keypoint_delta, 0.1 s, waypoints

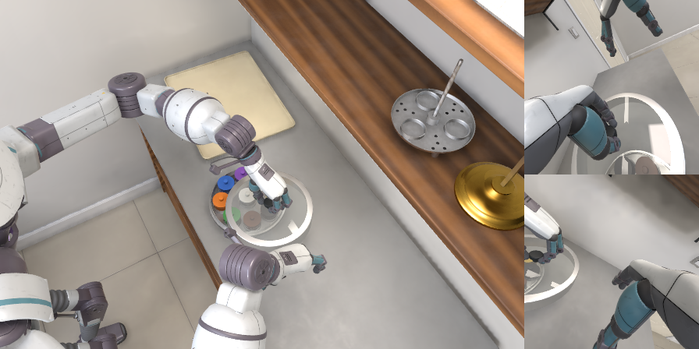R 62 1081 403, 0 100 0, 92 0 40, 119, tips 21 -14 152, 30 130 154, 6 130 155. L 14 1154 645, 1 100 1, -84 0 55, 22, tips 22 -35 153, 30 -75 154, 6 -80 155. Base. Camera 1353, 0 84 54, 100 0 0

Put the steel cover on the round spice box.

R500500500500500500500500500 L452499580507501485488501513t501480494i499510496m501510496 B500500500
